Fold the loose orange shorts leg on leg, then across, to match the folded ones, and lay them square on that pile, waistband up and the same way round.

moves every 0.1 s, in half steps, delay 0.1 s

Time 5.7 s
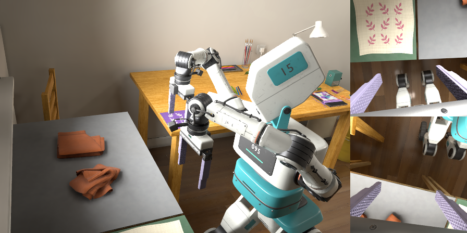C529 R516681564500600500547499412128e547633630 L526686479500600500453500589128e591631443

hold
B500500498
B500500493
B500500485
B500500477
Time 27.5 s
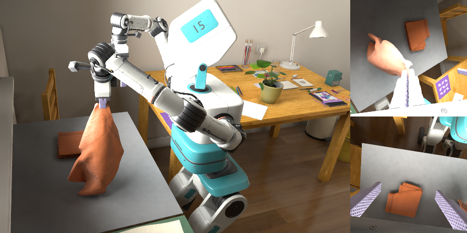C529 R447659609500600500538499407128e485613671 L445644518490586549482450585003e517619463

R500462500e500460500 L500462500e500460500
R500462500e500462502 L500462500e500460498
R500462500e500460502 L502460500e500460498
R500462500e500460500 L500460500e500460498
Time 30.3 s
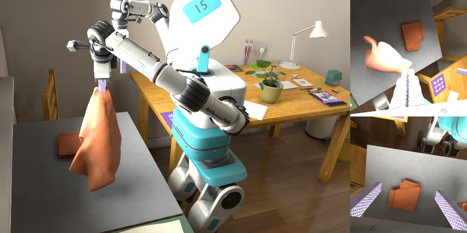C529 R447644609500600500538499407128e484596671 L445630518490586549482450585003e517602462

hold
hold
hold
hold
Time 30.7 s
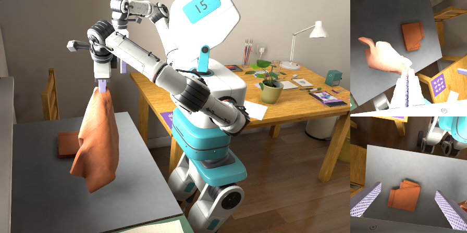C529 R447644609500600500538499407128e484596671 L445630518490586549482450585003e517602462

hold
hold
hold
hold
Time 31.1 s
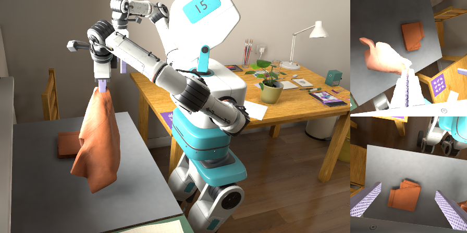C529 R447644609500600500538499407128e484596671 L445630518490586549482450585003e517602462

hold
hold
hold
hold
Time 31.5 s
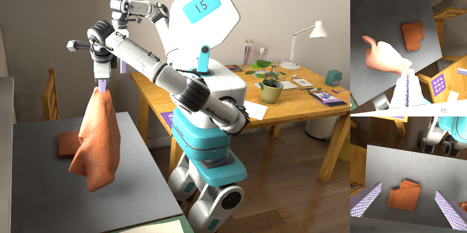C529 R447644609500600500538499407128e484596671 L445630518490586549482450585003e517602462

hold
hold
hold
hold
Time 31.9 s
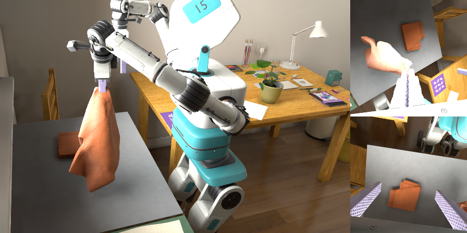C529 R447644609500600500538499407128e484596671 L445630518490586549482450585003e517602462

hold
hold
hold
hold
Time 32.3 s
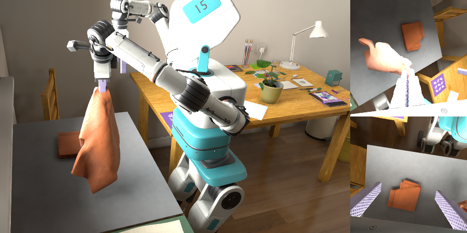C529 R447644609500600500538499407128e484596671 L445630518490586549482450585003e517602462

hold
hold
hold
hold
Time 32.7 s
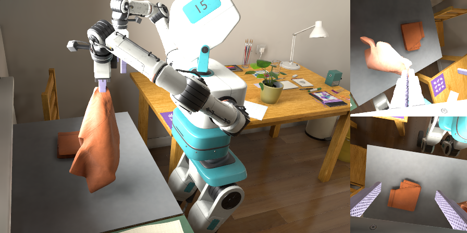C529 R447644609500600500538499407128e484596671 L445630518490586549482450585003e517602462

hold
hold
hold
hold
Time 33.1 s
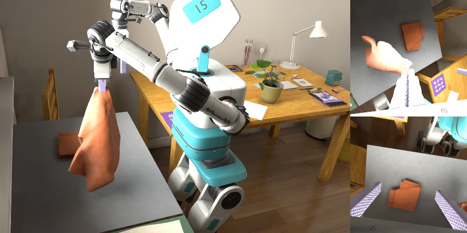C529 R447644609500600500538499407128e484596671 L445630518490586549482450585003e517602462

hold
hold
hold
hold
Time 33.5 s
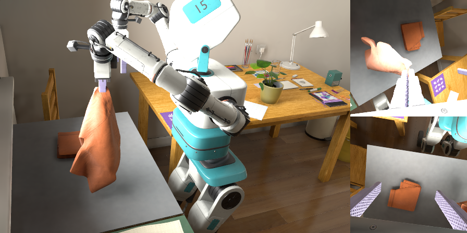C529 R447644609500600500538499407128e484596671 L445630518490586549482450585003e517602462

hold
hold
hold
hold
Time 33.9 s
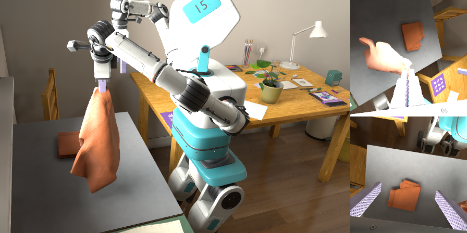C529 R447644609500600500538499407128e484596671 L445630518490586549482450585003e517602462

hold
hold
hold
hold
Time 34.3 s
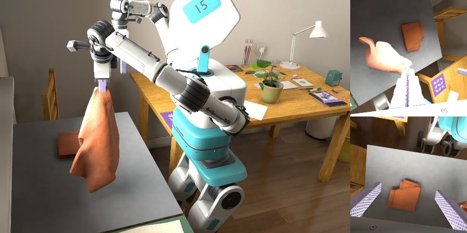C529 R447644609500600500538499407128e484596671 L445630518490586549482450585003e517602462

hold
hold
hold
hold
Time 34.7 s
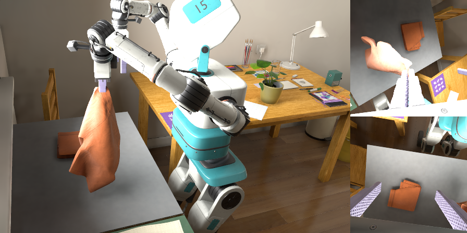C529 R447644609500600500538499407128e484596671 L445630518490586549482450585003e517602462

hold
hold
R502510485496512491496
R502522468491522482492
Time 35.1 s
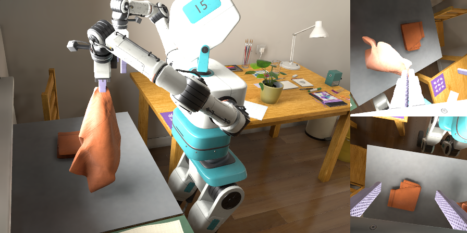C529 R447644609501600499537499407128e484596671 L445630518490586549482450585003e517602462

R501526463490526478500
R501526463490526478489
R503524462490526478500
R501524463490526478496
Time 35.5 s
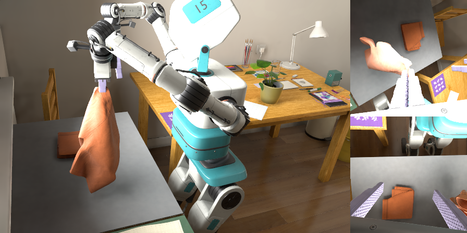C529 R447650600519598489514487402117e479595667 L445630518490587549482450585003e517602462

R501524463490526478500
R501524463490526478496
R501524463489526480500
R501522461489526480496
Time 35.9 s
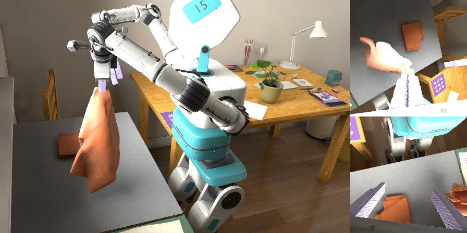C529 R448655593530593479495480402109e475596665 L445630518490587549482450585003e517602462

R501522461490526478500
R499522461490526478497
R499522463490526478500
R501522463488526478496
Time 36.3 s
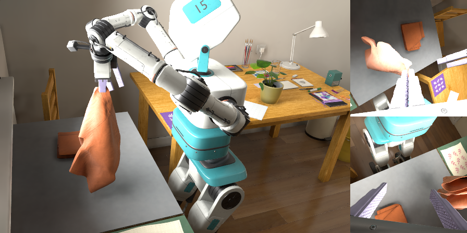C529 R447660583541584464469476408102e469600663 L445630518490587549482450585003e517602462

R501522461489526480500
R499522461491526480496
R497522462490526478500
R497522462490526478496
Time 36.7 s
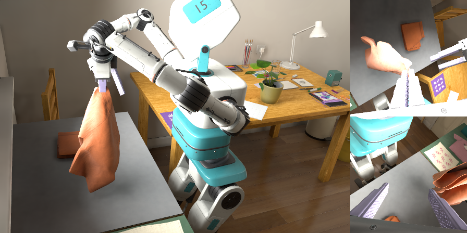C529 R447665574546574450448476418094e466604664 L445630518490586549482450585003e517602462

R497520462490526478500
R496520460490526478496
R497520462489526480500
R495520462489526480497
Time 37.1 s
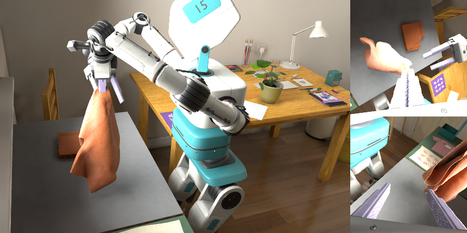C529 R446670566546562436430481432086e462609664 L445630518490586549482450585003e517602462

R495520462490526478500
R495522462490526478496
R495520462490526478500
R495520462490526478496
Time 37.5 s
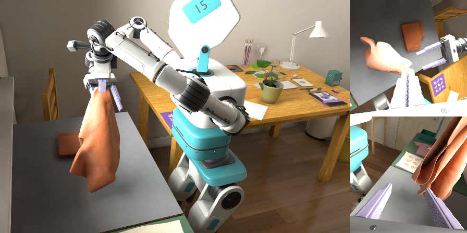C529 R445674558542549424415490448079e460615665 L445630518490587549482450585003e517602462

R492520461491526480500
R493518465491524482500
R497512480493516487500
R499504494
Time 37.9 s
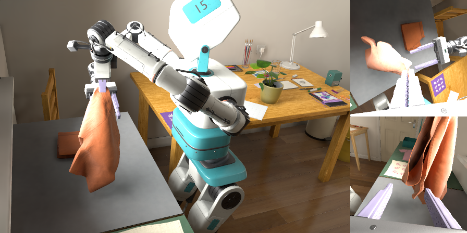C529 R444678551535540415408500462075e457619665 L445630518490587549482450585003e517602462

hold
hold
hold
hold
